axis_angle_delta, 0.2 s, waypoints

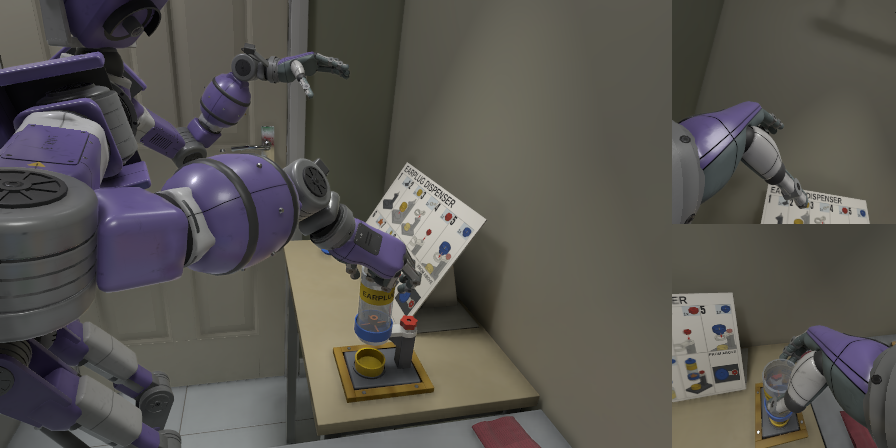R 432 -356 199, 33 37 -87, 74 -67 0, 61, tips 15 8 124, 24 84 125, 6 85 126, -10 43 57. L 563 139 452, 37 -83 -41, -85 -11 -52, 96, tips 15 12 123, 21 -106 124, 4 -106 125, -13 -107 122. Base. Camera 102 -815 532, 43 81 -40, 89 -45 6

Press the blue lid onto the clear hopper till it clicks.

right position: 0.0 0.0 0.1; gripper: 6.7; thumb: 0.0 -0.2 0.0; index: 0.0 0.3 0.0; middle: 0.0 0.3 0.0; ring: 0.0 -0.1 0.5
left rotation: -0.08 -1.00 -0.05 0.2
base: 0.0 0.0 0.0
